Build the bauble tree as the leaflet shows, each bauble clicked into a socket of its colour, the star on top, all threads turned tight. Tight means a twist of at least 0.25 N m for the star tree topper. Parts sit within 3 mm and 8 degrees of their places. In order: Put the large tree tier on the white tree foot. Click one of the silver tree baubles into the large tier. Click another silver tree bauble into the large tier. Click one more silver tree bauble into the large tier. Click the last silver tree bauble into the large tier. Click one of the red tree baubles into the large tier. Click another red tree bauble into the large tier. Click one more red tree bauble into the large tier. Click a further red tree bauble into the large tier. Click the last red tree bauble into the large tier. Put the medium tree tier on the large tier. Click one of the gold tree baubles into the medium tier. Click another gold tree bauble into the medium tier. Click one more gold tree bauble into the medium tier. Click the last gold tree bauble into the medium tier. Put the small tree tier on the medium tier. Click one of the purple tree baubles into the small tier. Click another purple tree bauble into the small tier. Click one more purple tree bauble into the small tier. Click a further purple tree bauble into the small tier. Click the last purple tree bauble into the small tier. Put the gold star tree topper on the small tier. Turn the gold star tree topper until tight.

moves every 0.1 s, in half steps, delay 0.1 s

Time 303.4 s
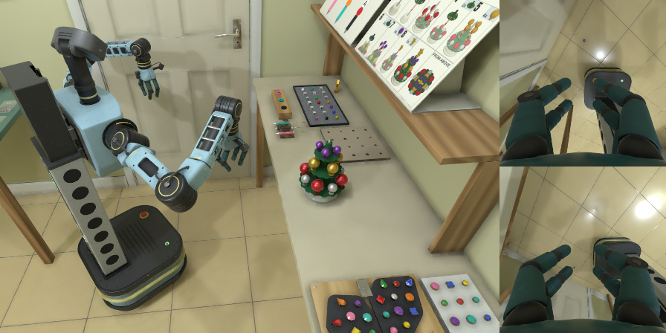C541 R482690470500600500424500436032t519476631i519524631m481523631r481476631e448667409 L381694600500600499566500424032t519524631i519476631m481476631r481524631e307652615

R499556498e500558500 L499556498e502558501
R499552498e500554500 L500552500e502554499
R498554499e500554500 L498554501e500554500
R498556501e500556500 L498556501e500556500
R498554501e501556502 L498556499e500556500
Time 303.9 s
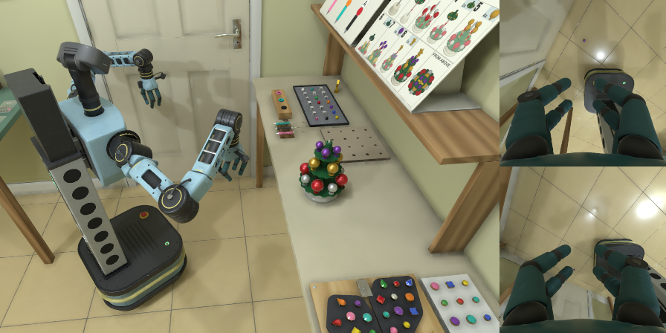C541 R483701469500600500423500436032t519476631i519524631m481523631r481476631e448679409 L381704600500600499566500424032t519524631i519476631m481476631r481524631e307664615

R498552501e501554502 L498554499e500554500
R498552499e500552500 L498552499e500554500
R498552499e500552500 L498552501e500554500
R498554499e500554500 L498554501e502556499
R498556501e501556502 L498556501e502558499
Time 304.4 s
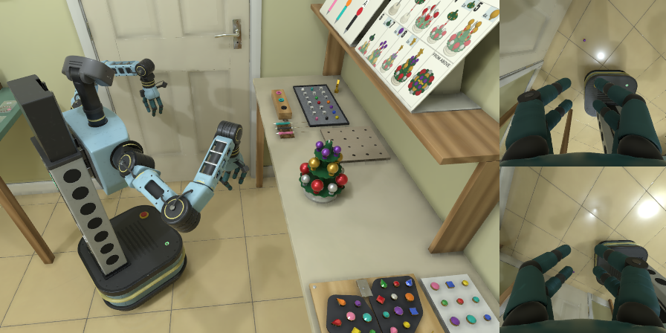C541 R482713469500600500423500436032t519476631i519524631m481523631r481476631e448690409 L381716600500600499566500424032t519524631i519476631m481476631r481524631e307675615

R500558500e502560501 L499558498e502560499
R500560500e501562502 L499560498e502562499
R499562498e500562500 L499562498e500562500
R498560499e500560500 L498560501e500562500
R498560499e500562500 L498562501e500562500
